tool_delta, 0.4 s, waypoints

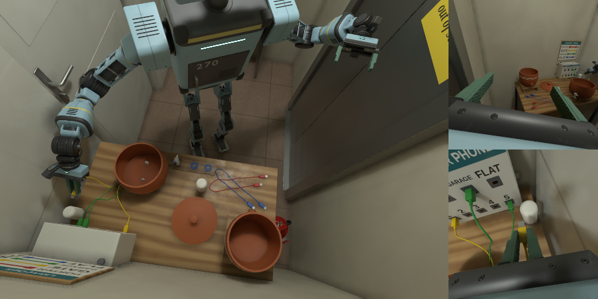R -536 949 182, -12 77 -62, -98 0 19, 15. L 525 619 600, -40 7 -91, -89 19 41, 110. Base. Camera 1103, 7 93 37, 100 -7 0

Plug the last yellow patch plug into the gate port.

R523441454498500501485 L500500501500501501500 B500500500
